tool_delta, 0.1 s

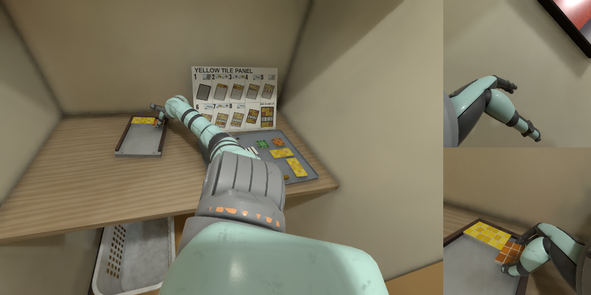R -246 524 727, -53 85 -4, -8 0 100, 29, tips 12 10 105, 12 67 105, 5 37 53. L -359 411 -301, -64 -17 75, 70 25 66, 81, tips 13 10 103, 18 -89 104, 3 -89 105. Base. Head -78 41. Camera 1401, 7 67 74, 100 -10 0

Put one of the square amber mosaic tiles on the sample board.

R497500502500511500485t501514498i502485498m500500500 L500500500500500500500 E500500
